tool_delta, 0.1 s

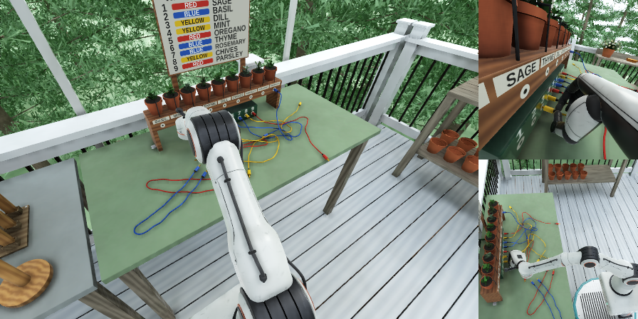R -120 697 916, -8 87 48, 82 -21 53, 0, tips 24 55 155, 27 76 158, 9 62 105, -14 57 94, -30 55 85. Base. Head -33 44. Camera 721, 0 69 72, 100 0 0

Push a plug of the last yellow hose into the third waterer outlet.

R502500501t500501499i500496498m500500500r500500500l500500500 B500500500
